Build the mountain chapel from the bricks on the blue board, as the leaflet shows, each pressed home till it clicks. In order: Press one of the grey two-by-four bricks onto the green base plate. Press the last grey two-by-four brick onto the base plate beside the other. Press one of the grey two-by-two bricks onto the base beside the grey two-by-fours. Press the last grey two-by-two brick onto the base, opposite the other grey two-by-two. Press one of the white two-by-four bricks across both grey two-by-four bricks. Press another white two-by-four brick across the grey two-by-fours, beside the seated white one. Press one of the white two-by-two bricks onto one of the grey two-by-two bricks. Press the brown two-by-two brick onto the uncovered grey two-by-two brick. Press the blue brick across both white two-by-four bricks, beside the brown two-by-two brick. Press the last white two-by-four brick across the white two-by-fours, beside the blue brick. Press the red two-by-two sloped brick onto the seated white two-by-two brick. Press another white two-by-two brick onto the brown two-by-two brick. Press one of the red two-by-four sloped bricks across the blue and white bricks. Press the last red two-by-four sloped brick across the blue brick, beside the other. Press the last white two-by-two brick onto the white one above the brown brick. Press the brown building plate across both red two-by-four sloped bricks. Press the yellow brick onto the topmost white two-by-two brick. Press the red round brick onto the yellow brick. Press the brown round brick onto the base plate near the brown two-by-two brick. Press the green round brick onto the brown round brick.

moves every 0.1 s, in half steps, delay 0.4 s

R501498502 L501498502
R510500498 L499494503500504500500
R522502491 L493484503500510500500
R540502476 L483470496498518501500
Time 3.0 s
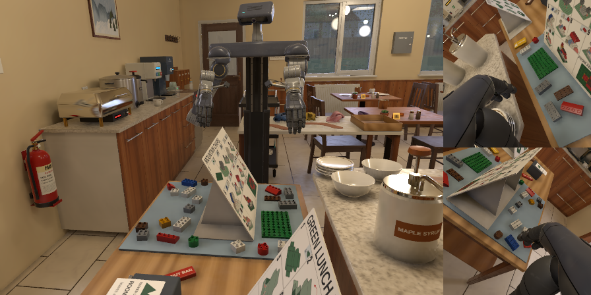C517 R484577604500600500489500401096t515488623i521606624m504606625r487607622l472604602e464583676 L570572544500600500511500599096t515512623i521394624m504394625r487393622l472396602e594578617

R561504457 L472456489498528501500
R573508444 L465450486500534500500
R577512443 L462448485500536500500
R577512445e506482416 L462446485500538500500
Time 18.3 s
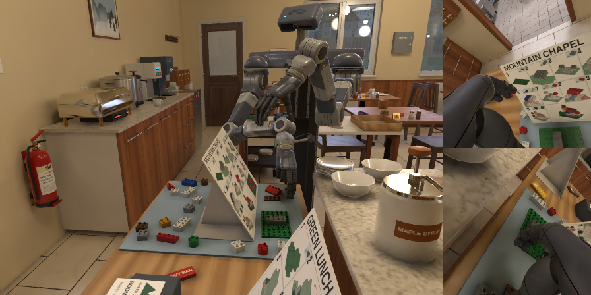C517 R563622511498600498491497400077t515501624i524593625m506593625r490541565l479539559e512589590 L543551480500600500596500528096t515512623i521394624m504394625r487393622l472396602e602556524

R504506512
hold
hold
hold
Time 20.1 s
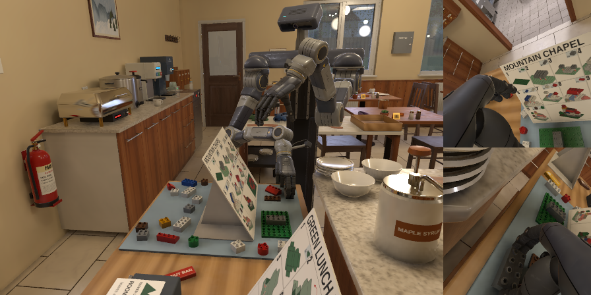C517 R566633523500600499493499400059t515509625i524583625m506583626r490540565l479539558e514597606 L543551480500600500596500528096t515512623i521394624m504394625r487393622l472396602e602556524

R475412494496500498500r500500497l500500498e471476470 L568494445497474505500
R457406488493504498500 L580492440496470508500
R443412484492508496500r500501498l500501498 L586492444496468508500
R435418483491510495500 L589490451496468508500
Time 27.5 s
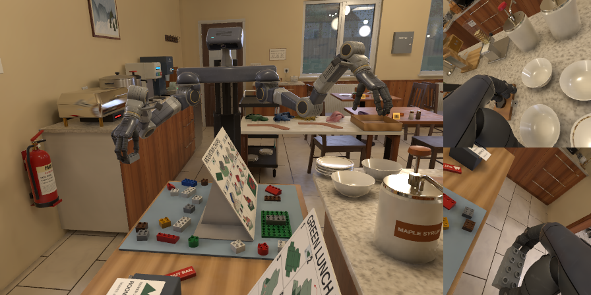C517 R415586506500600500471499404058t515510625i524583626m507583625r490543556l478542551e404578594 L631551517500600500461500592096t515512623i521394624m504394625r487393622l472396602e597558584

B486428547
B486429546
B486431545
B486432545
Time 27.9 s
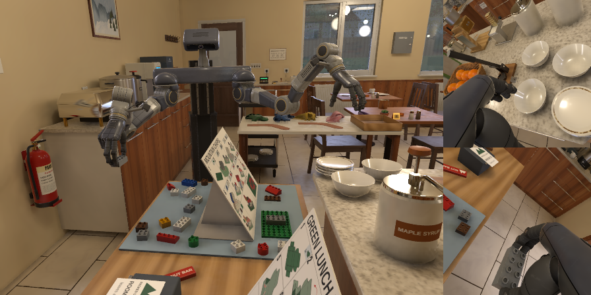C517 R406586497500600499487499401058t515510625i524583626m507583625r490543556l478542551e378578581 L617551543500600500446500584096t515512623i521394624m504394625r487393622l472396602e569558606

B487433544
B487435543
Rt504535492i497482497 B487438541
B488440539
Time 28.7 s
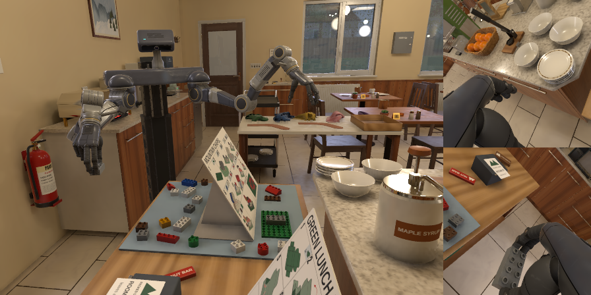C517 R395586480500600500513500401058t515510625i524583626m507583625r490543556l478542551e349578557 L587551579500600500427500568096t515512623i521394624m504394625r487393622l472396602e528558627

Rt501534492 B490456529
B491460526
B492463524
B493467522
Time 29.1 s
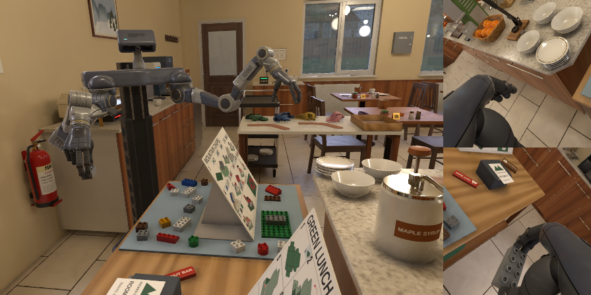C517 R391586471500600500525499403057t517511625i522584625m506583625r490543556l478542551e335578540 L570551593500600500419500558096t515512623i521394624m504394625r487393622l472396602e503558633

B494471519
B494475516
B495480514
Rt501534493i499481498 B496485511
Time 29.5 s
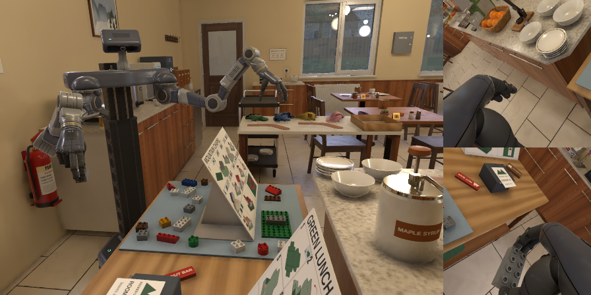C517 R389586465500600500533499406057t516511624i522583625m506583625r490543556l478542551e328578530 L557551601500600500414500552096t515512623i521394624m504394625r487393622l472396602e489558636

B498489507
B499493504
hold
B500497503
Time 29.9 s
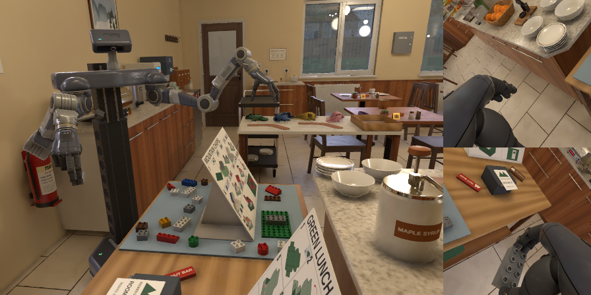C517 R388586462500600500537500407057t516511624i522583625m506583625r490543556l478542551e325578525 L550551605500600500412500548096t515512623i521394624m504394625r487393622l472396602e482558637

B501493507
B501487512
B502482516
B503478520
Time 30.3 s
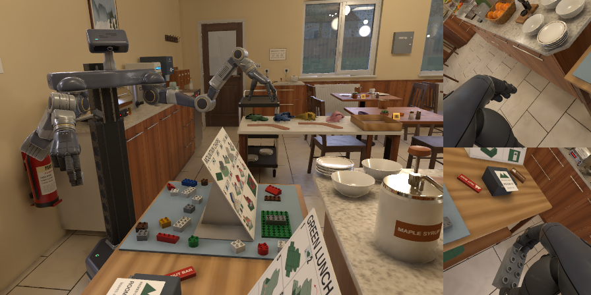C517 R388586460500600500538500408057t515511624i523583625m506583625r490543556l478542551e324578522 L548551606500600500411500547096t515512623i521394624m504394625r487393622l472396602e479558637

B504473524
B505468529
B506464533
Rt501534492i499481497 B507460537
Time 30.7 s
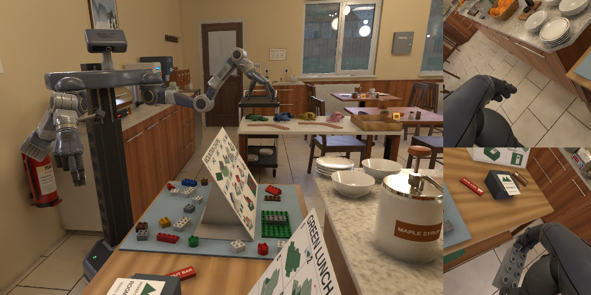C517 R391585458500600499541499409057t515511624i523583625m506583625r490543556l478542551e325578518 L546551609500600500410500543096t515512623i521394624m504394625r487393622l472396602e476558637

B507456540
B508453544
B509449547
B509445550
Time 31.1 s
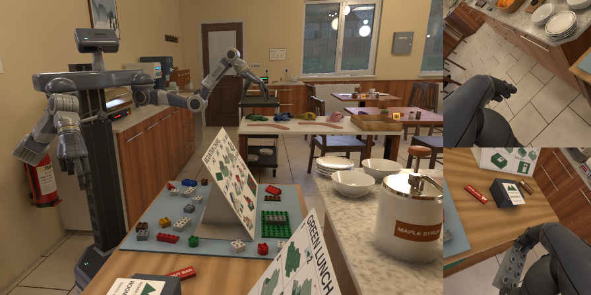C517 R398586451500600499549499413057t515511624i523583625m506583625r490543556l478542551e327578504 L540551615500600500407500536096t515512623i521394624m504394625r487393622l472396602e468558636

B510442553
B511440555
B511438558
B511436560
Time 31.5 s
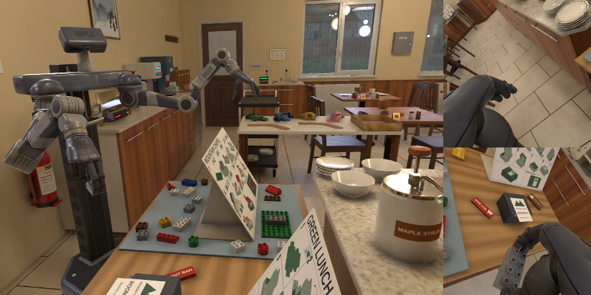C517 R411585441500600499560499420057t513510624i523583625m506583625r490543556l478542551e333578485 L529551622500600500403500523096t515512623i521394624m504394625r487393622l472396602e455558634

B512433562
Rt504535493i499482498 B513431563
B513431564
B513430564
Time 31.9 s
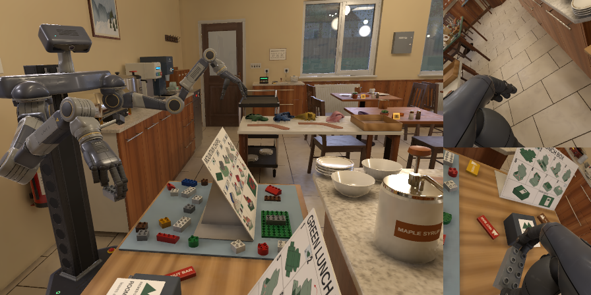C517 R428586431500600500573499432057t513510624i523583625m506583625r490543556l478542551e345578461 L514551630500600500400500506096t515512623i521394624m504394625r487393622l472396602e439558629

B513429565
B513429566
B513430566
B513430565
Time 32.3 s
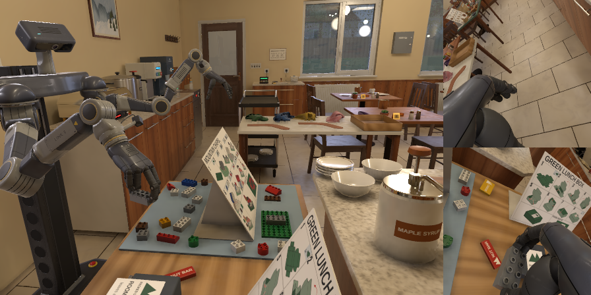C517 R453586423500600500586499449057t514510624i524583625m507583625r490543556l478542551e368578431 L493551636500600500401500484096t515512623i521394624m504394625r487393622l472396602e418558617

B513430564
B513432562
B512434561
Rt505535493 B512435560
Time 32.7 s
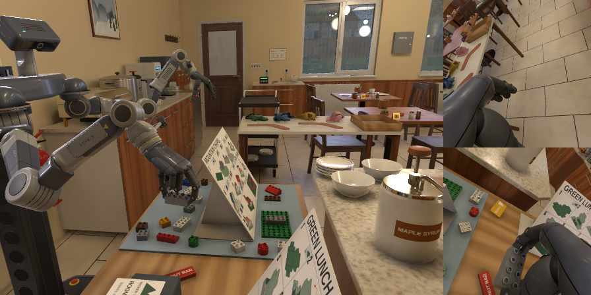C517 R477586421501600500595499468057t514510624i524583625m507583625r490543556l478542551e392578411 L473551637500600500407500464096t515512623i521394624m504394625r487393622l472396602e403558604

B511437558
B511440555
B510443553
B509446550
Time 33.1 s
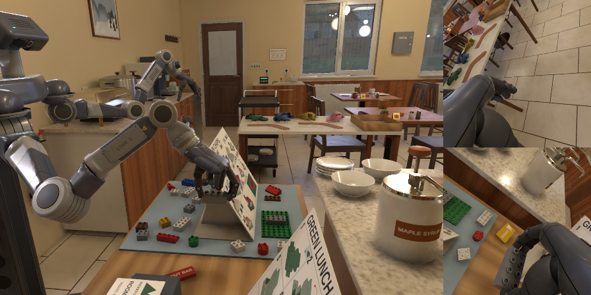C517 R497586422500600500599500484057t514510624i524583625m507583625r490543556l478542551e411578400 L457551635500600500414500449096t515512623i521394624m504394625r487393622l472396602e395558592

B509449547
B508452544
B507456540
B506460536
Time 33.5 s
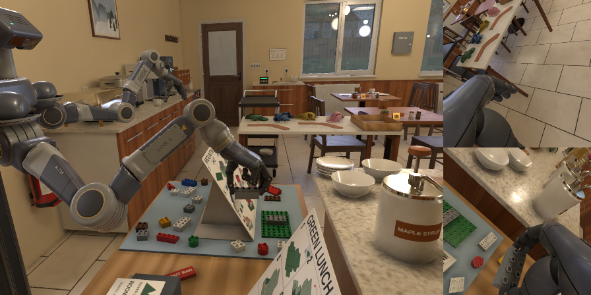C517 R520586428500600500600500504058t516510624i524583625m507583625r490543556l478542551e442578389 L439551629500600500425500433096t515512623i521394624m504394625r487393622l472396602e386558574

B506465533
B505469529
B504473524
B503478520
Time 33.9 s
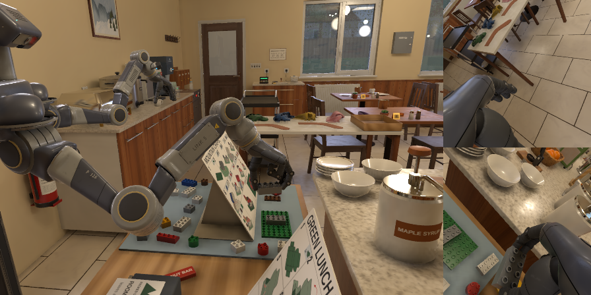C517 R534586435500600500599500517058t516510624i524583625m507583625r490543556l478542551e461578386 L428551623500600500435500424096t515512623i521394624m504394625r487393622l472396602e382558562

B502483516
B501488512
Rt502535492 B501493507
hold
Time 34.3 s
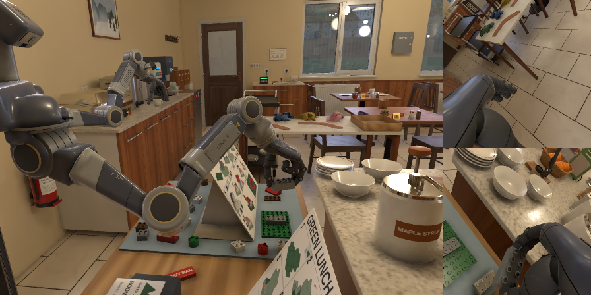C517 R543586440500600500597500525058t516510624i524583625m507583625r490543556l478542551e473578385 L421551619500600500442500419096t515512623i521394624m504394625r487393622l472396602e381558554

hold
hold
hold
hold
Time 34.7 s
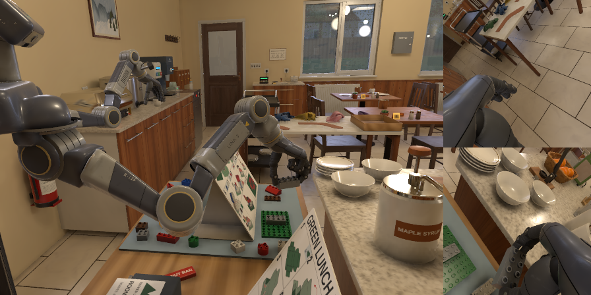C517 R545586442500600500596500528058t516510624i524583625m507583625r490543556l478542551e477578385 L418551617500600500444500417096t515512623i521394624m504394625r487393622l472396602e380558552

hold
Re504486491
Re505468470
Re507452460
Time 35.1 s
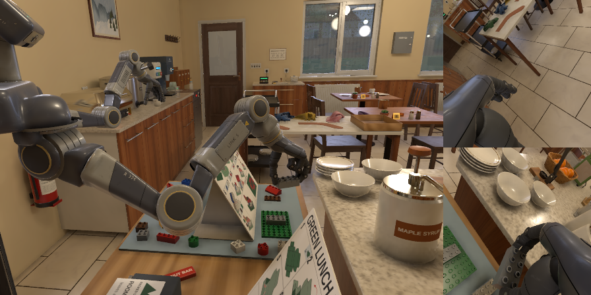C517 R545586442501600500596499528057t515510624i524583625m507583625r490543556l478542551e477578385 L418551617500600500444500417096t515512623i521394624m504394625r487393622l472396602e380558552

Re506446462
Re505442465
R498498499e503440469
Re502434473
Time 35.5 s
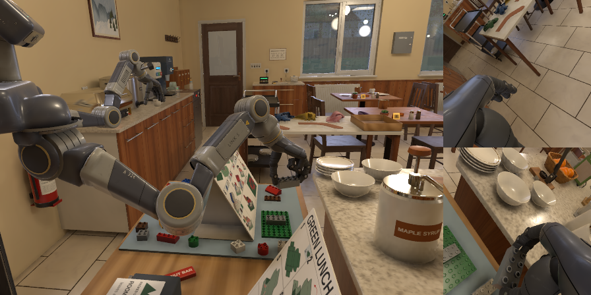C517 R545586442501600500596499528057t515510624i524583625m507583625r490543556l478542551e477572380 L418551617500600500444500417096t515512623i521394624m504394625r487393622l472396602e380558552

Re499436476
Re499432485
Re496434488 Le500498500
hold
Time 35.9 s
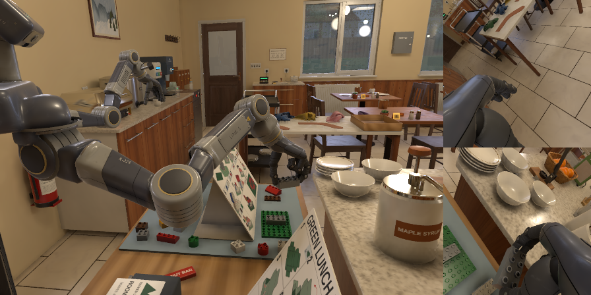C517 R545586442501600500596499528057t515510624i524583625m507583625r490543556l478542551e478562373 L418551617500600500444500417096t515512623i521394624m504394625r487393622l472396602e380558552

hold
hold
R495512507500504500500
R494528515500510500500e507504516
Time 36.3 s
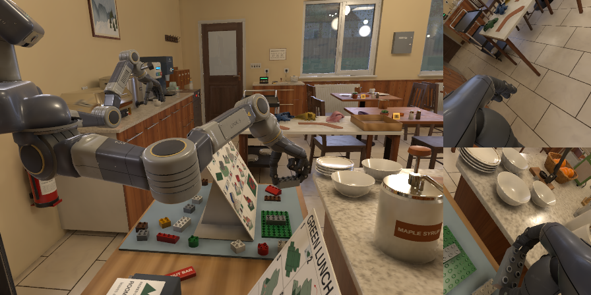C517 R545586442501600500596500528057t515510624i524583625m507583625r490543556l478542551e477547369 L418551617500600500444500417096t515512623i521394624m504394625r487393622l472396602e380558552

R492550527500516500500e514514529
R492568538500522500500e516524541 Le500498500
R490578543500524500500e517532550
R490580541500524500500e516536553
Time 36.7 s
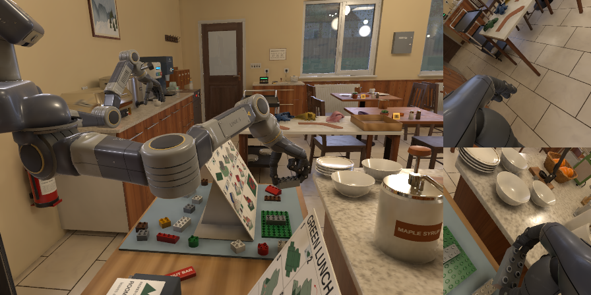C517 R545588444500600500597500526057t515510624i524583625m507583625r490543556l478542551e478547370 L418551617500600500444500417096t515512623i521394624m504394625r487393622l472396602e380558552

R489580539500526500500e514536557
R491578535500526500500e512534558
R494566528500520500500
R495554518500516500500
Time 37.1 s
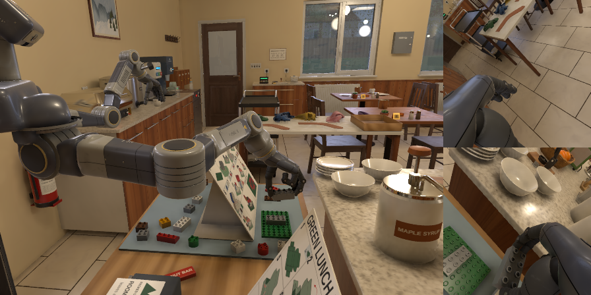C517 R544601451500600500599500512057t515510624i524583625m507583625r490543556l478542551e480551376 L418551617500600500444500417096t515512623i521394624m504394625r487393622l472396602e380558552

R495538507501512498500
R497522501501506498500
R499510497
hold
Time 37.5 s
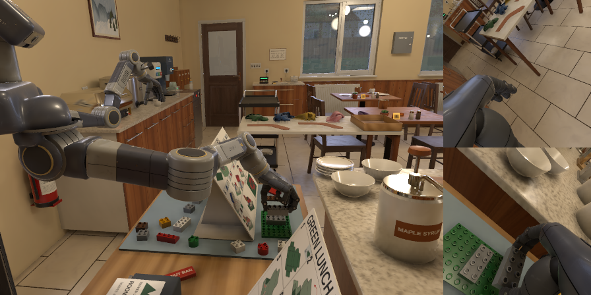C517 R542619459499600500600501492057t515510624i524583625m507583625r490543556l478542551e483560389 L418551618500600500444500417096t515512623i521394624m504394625r487393622l472396602e380558552

hold
hold
R497502501500502500500
R499508502
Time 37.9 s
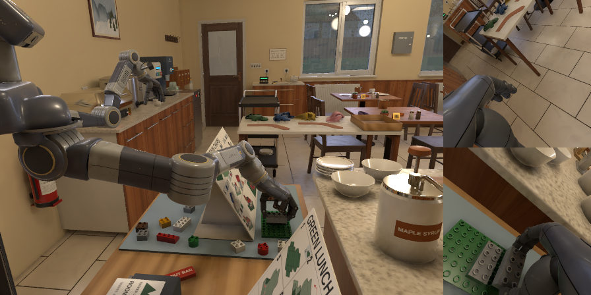C517 R542624460500600500599500488057t515510624i524583625m507583625r490543556l478542551e482562390 L418551617500600500444500417096t515512623i521394624m504394625r487393622l472396602e380558552

R499516502
R497520501
R498518499
R500514500
R498510499
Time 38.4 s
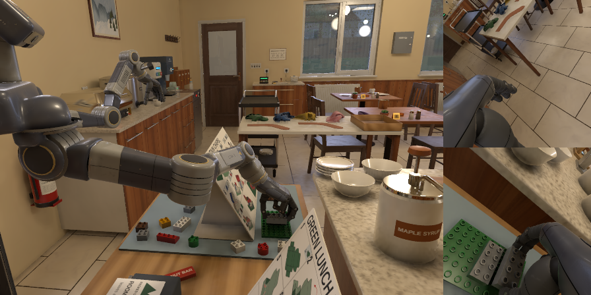C517 R542626460500600500599500487057t515510624i524583625m507583625r490543556l478542551e482563392 L418551617500600500444500417096t515512623i521394624m504394625r487393622l472396602e380558552

R498508499
R499504497
R499504497
R498512499e501500509
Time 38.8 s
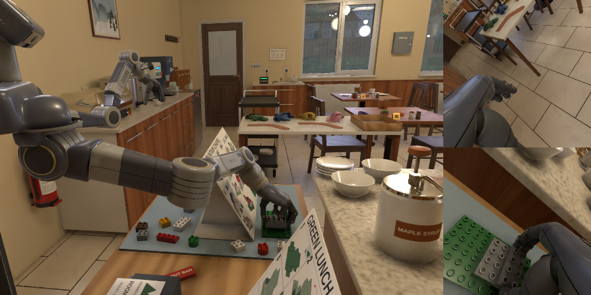C517 R542630461500600500599500487057t515511624i524583625m507583625r490543556l478542551e482565392 L418551617500600500444500417096t515512623i521394624m504394625r487393622l472396602e380558552

R498522499
R499532497
R497540497
R496538499
